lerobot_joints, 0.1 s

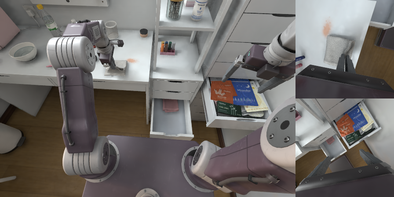R joints 26 -8 99 1 79 -6, 324 -310 1004, 17 -6 -98, -34 -94 0, 110. L joints 8 40 74 2 54 -99, 563 249 810, 20 0 -98, -98 0 -20, 6. Torso joints 478. Camera 10 5 1375, 52 4 -85, 7 -100 0
{"right_j1.pos": 26.2, "right_j2.pos": -8.2, "right_j3.pos": 99.1, "right_j4.pos": 1.3, "right_j5.pos": 79.0, "right_j6.pos": -6.4, "right_grip.pos": 100, "left_j1.pos": 7.8, "left_j2.pos": 40.5, "left_j3.pos": 74.3, "left_j4.pos": 1.8, "left_j5.pos": 53.5, "left_j6.pos": -98.8, "left_grip.pos": 5, "t1.pos": 478.0}

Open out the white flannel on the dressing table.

{"right_j1.pos": 26.2, "right_j2.pos": -8.2, "right_j3.pos": 99.1, "right_j4.pos": 1.3, "right_j5.pos": 79.0, "right_j6.pos": -6.4, "right_grip.pos": 100, "left_j1.pos": 7.8, "left_j2.pos": 40.4, "left_j3.pos": 73.8, "left_j4.pos": 1.8, "left_j5.pos": 54.0, "left_j6.pos": -98.8, "left_grip.pos": 4, "t1.pos": 478.0}
